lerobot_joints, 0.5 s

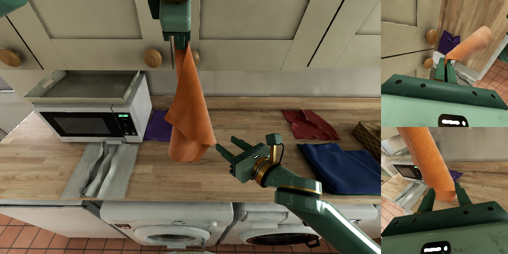R joints 0 37 -31 141 19 -55 44, 394 -110 1226, 82 49 -30, 51 -86 -1, 49. L joints 115 15 -82 92 120 -117 25, 490 24 1480, 57 0 -82, -82 0 -57, 3. Torso joints 566. Base. Head 0 46. Camera 97 0 1605, 70 0 -72, 0 -100 0
{"right_j1.pos": -0.2, "right_j2.pos": 37.3, "right_j3.pos": -30.8, "right_j4.pos": 141.1, "right_j5.pos": 18.9, "right_j6.pos": -55.0, "right_j7.pos": 43.5, "right_grip.pos": 44, "left_j1.pos": 114.8, "left_j2.pos": 15.2, "left_j3.pos": -81.8, "left_j4.pos": 92.3, "left_j5.pos": 119.7, "left_j6.pos": -117.5, "left_j7.pos": 25.1, "left_grip.pos": 3, "t1.pos": 566.0, "forward.pos": 0.0, "left.pos": 0.0, "turn_left.pos": 0.0, "pan.pos": 0.1, "tilt.pos": 45.8}

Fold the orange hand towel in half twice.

{"right_j1.pos": -0.2, "right_j2.pos": 37.3, "right_j3.pos": -30.8, "right_j4.pos": 141.1, "right_j5.pos": 18.9, "right_j6.pos": -55.0, "right_j7.pos": 43.5, "right_grip.pos": 44, "left_j1.pos": 114.8, "left_j2.pos": 15.2, "left_j3.pos": -81.8, "left_j4.pos": 92.3, "left_j5.pos": 119.7, "left_j6.pos": -117.5, "left_j7.pos": 25.1, "left_grip.pos": 0, "t1.pos": 566.0, "forward.pos": 0.0, "left.pos": 0.0, "turn_left.pos": 0.0, "pan.pos": 0.1, "tilt.pos": 45.8}
